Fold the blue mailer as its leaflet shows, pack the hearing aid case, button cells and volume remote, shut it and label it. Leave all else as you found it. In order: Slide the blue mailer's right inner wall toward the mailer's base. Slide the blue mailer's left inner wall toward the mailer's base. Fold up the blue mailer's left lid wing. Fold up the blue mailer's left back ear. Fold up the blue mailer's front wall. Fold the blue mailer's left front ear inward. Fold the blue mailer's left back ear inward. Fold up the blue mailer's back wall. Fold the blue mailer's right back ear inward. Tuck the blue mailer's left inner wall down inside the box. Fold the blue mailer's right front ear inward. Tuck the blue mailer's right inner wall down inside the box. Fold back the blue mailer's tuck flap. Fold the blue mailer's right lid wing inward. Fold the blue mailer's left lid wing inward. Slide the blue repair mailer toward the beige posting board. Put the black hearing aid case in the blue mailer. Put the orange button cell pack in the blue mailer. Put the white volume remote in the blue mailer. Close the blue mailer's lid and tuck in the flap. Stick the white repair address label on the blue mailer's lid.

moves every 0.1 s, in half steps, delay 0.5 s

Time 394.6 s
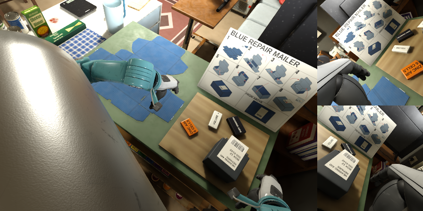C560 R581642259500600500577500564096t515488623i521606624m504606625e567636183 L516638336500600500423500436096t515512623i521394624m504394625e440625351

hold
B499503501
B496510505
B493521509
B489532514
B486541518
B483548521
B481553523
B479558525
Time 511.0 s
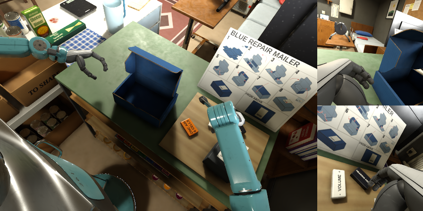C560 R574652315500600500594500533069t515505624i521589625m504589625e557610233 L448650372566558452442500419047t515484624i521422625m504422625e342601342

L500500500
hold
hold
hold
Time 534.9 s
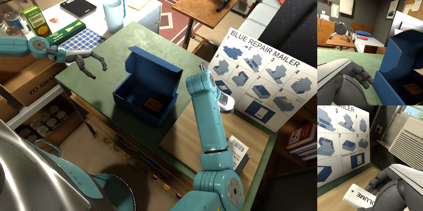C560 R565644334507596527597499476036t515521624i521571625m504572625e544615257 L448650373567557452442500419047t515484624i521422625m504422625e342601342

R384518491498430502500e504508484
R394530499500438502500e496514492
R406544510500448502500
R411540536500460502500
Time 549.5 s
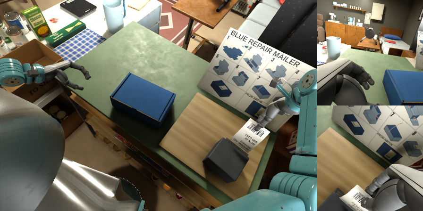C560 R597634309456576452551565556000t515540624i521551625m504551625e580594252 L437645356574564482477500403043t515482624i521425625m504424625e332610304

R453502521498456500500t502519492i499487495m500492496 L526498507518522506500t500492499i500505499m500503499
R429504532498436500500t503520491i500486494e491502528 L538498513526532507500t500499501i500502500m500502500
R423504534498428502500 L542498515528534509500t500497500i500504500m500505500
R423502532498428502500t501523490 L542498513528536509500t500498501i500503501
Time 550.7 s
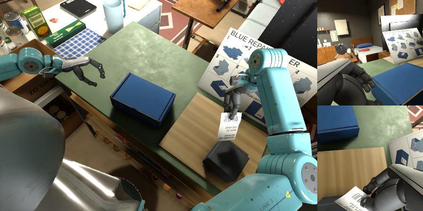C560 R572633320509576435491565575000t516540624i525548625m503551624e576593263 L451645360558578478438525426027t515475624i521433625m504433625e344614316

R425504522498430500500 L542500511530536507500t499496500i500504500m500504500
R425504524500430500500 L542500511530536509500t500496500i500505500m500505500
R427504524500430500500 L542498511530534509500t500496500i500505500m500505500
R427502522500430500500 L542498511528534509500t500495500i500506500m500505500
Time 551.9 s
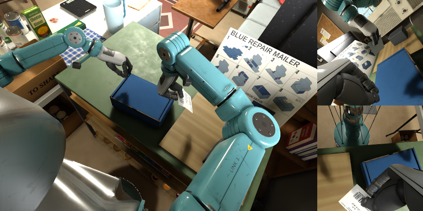C560 R527635338567573508427568491000t516541623i521550625m502549624e559592287 L477645368531595499406531512000t515460625i521448626m504449625e378616336

R437502526502428500500
R450502519500444500500
R476502509500472500500m500490493
R494500502 Lt501496499
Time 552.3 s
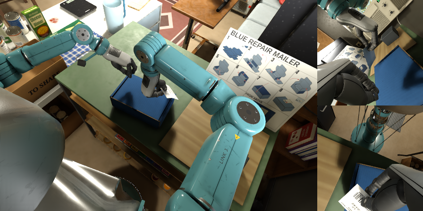C560 R514636343558573537439569461000t516541623i521550625m502549624e552591293 L480645368529596503407528524000t515457624i521450626m504452624e385615338

Rt502529485m499491494 Li500499500
Rm497492495
Lt501496499
hold
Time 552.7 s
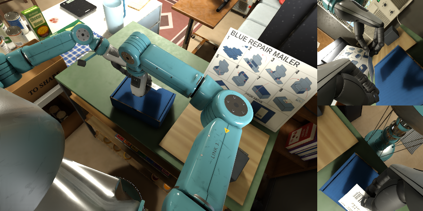C560 R501636349534572561465569437000t516541623i521550625m505549624e546590296 L480645368529596503407528523000t514460624i521452625m504451624e385615338

R502500500m499489494
Lt500497498i501499500
hold
hold
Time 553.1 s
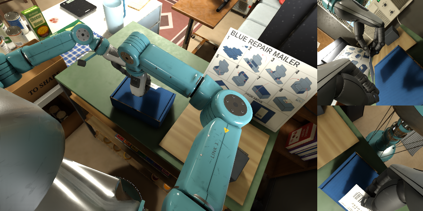C560 R500636350532572562467569436000t516541623i521550625m507550624e546590297 L480645368529596503407528523000t514461624i521452625m504451624e385615338

Li500498500
hold
R502502500500500498500
R502514498498500494500
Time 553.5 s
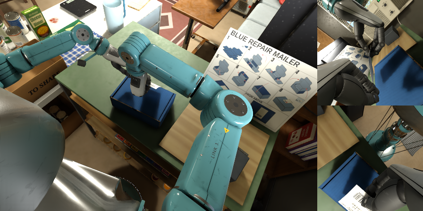C560 R500636350532572562467569436000t515541623i521550625m505550624e546590297 L480645368529596503407528523000t514461624i521452625m504451624e385615338

R500526498496502490500
R496530492498502492500t504529486m501488493
R492528484502500494500
R491528480504500496500
R489528478504500498500
R491528480504500498500
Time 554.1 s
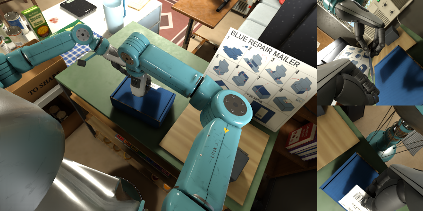C560 R500637349533572561468570436000t515541623i521550625m504550624e545591297 L480645368529596503407528523000t514461623i521452625m504451624e385615338

R492528484504500498500 L508502496
R492530484 L548508481
R492528484502500500500 L589516462500498500500
R496526486 L609526451
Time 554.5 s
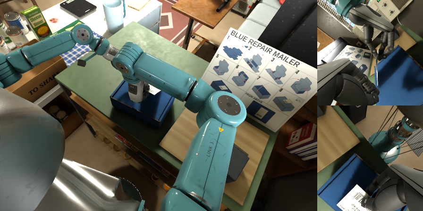C560 R499643347537570561471571436000t515540624i521550625m502549623e544594297 L480645368529596503407528523000t514461623i521452625m504451624e385615338

R496522490498500500500 L601532449
R496514494t504530485m503488493 L569536462e552510491
L537536479
L514534494
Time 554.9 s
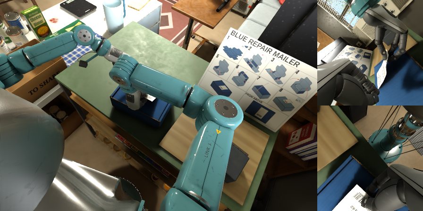C560 R497649343538568563472573438000t515540624i521550625m502549623e544597296 L484646367529596503407528523000t514461623i521452625m504451624e388615338

Rt504529485m501489493 L504530498
L500520500
Lt502487496i500505497m501504499
Rm503488492 Lt504476489i499513492m501508496
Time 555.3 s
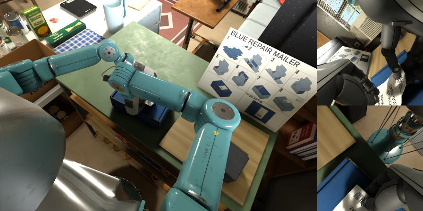C560 R496654341538568563472573438000t515540624i521550625m503549624e544600296 L504652357529596503407527523000t514461623i521452625m504451624e402618336

R500500500500500502500 Lt505471485i498516490m501510495
L500514500t505474486
Lt505482490i504513493m500507496
Rt502516494i499490496m501494497 Lt506476487i501517491m501509495
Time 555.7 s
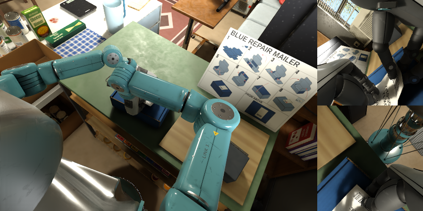C560 R496654341538568563472573438000t515540624i521550625m502549624e544600296 L505656356530595504407528522000t513460622i521452625m504450624e404619335

Rt500499500i500499500m499500500 L498516498i497515492
R498498494i500501500m500501500 Lt503483491i496509495
R494498482t500499500i500502500m500501500 Lt504484492i499513494
R487496472t500499500i500503500m500502500
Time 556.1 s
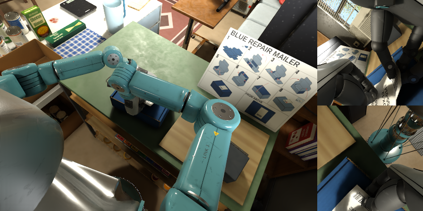C560 R496654341538568563471573438000t515540624i521550625m503549624e544600296 L506657356530595504407528523000t512455621i519451624m504451625e404620335

R481492464t500498499i500503499m500502499 Li499514493m501510495
R477486459t500495500i500508500m500507500 L496516504t505484492
R475480455t500497500i500509499m501508500 Lt503490495i500508496m500508496
R479482463i499508500m502507501 Lt501496498i501502501m498505498
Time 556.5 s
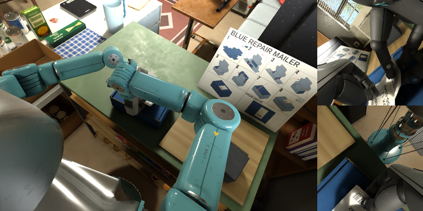C560 R496654341538568563471573438000t515538624i522550625m502551624e544600296 L506657356530595504407528523000t514447617i520456622m504451624e404620335

R489488480m502503501 Lt500503501i502497503m499502500
R500498498m501500501 Lt500510503i504492504m500500501
Rm500498500 Lm500499501
Lt498508502
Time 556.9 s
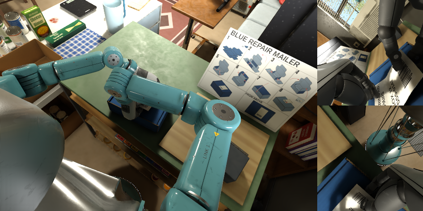C560 R494653335538568563471573438004t515536624i522555625m502555624e544600296 L506657356530595503407529523000t515447618i520459621m506450625e404620335

Ri500499500 Li502496501
Ri500498500
Lt497507502i503495502
Ri500498500
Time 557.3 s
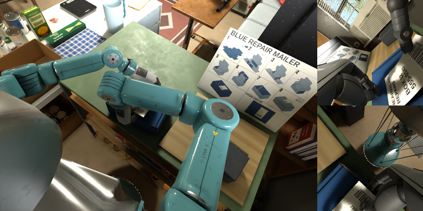C560 R490650330537568563471573438013t515534624i521563625m504562625e543600296 L505657356530595504407528522000t514448618i522456623m503451625e404620335

Lt496507502
Lt496508502i503495502
Ri500499500 Lt496508502
Lt495508502i503494502
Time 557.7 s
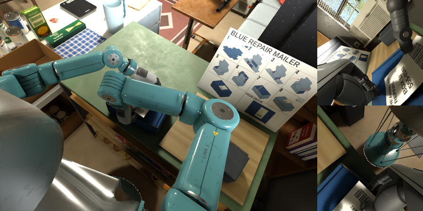C560 R491650330538568563471573438012t515534624i521562625m504560625e543600296 L506657356530595504407529523000t514450618i523455624m503452624e404620335

Rt500503500i500501500m500495500 Lt495508502
hold
Rt500503500m500495500
Rt500503500m500495500
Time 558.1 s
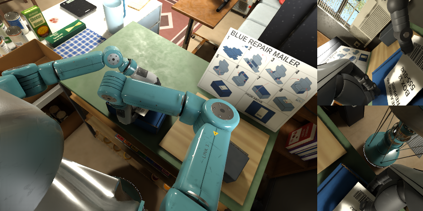C560 R491650330538568563471573438011t515534624i521560625m504560625e543600296 L506657356530595504407529522000t514451617i524455624m503452624e404620335

Rt500503500i500501500m500495500
Rt500503500m500497500
Rt500503501
Rt500503501
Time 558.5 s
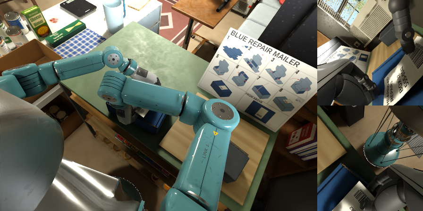C560 R491650330538568563471573438006t515536624i521560625m504555625e543600296 L506657356530595504407529522000t514451617i524455624m503452624e404620335

Rt500502499i500499500m500498499
Rt501510495i500493498m500495498
Rt502517492i500489496m501493496
Rt502520491i499487495m501492496
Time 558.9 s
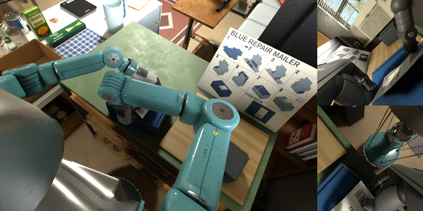C560 R491650330538568563471573438001t515540624i521561625m504551625e543600296 L506657356530595504407529522000t514451617i524455624m503452624e404620335

R502494502t501518492i499489496
R504484504500498500500
R506476508m501491495 Lm500498501
R508470514498498500500
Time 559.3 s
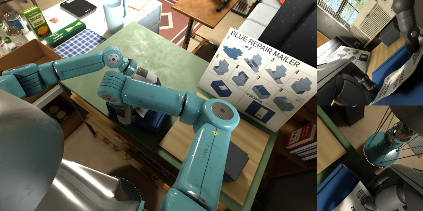C560 R491650330538568563471573438000t516543623i521559624m504550625e543600296 L506657356530595504407529522000t514451617i524455624m503452624e404620335

R508468518496500502500
R511468520496500502500
R508474516496500502500 L490504498
R504486508 L478474501
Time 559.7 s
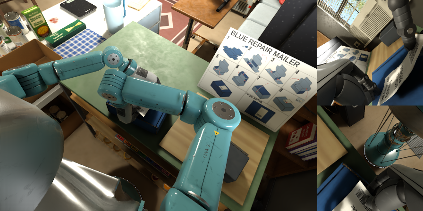C560 R491648330537568563472573438000t516544623i520557624m504550625e544599296 L506657356530595504407529522000t514451617i524455624m503452624e404620335

L458450501
L430444502500498500500t495507502
R502498508 L410462504
R511494524 L402476510
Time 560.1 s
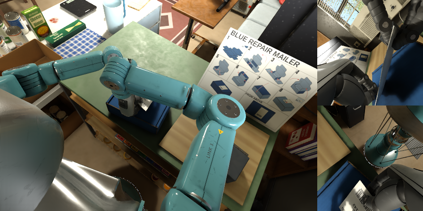C560 R493641334536570562471571436000t517544623i520557624m506549625e544595297 L506657356530595504407529522000t514451617i524454624m503452624e404620335

R517490536498500500500 L418486512
R519490540 L456494507
R515492532498500502500e500486502 L488498502i499500500
R508496516 Lm500498501
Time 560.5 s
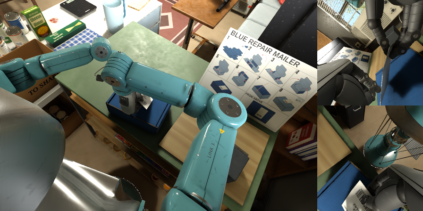C560 R493640334536571561471571435000t517544623i520557624m506549625e545594297 L495648357529596504406528522000t514453617i527449626m504453624e395617337

R504500504500500500500t499517492m499490494
hold
hold
R498500502500514500500m503492495 Li500501500
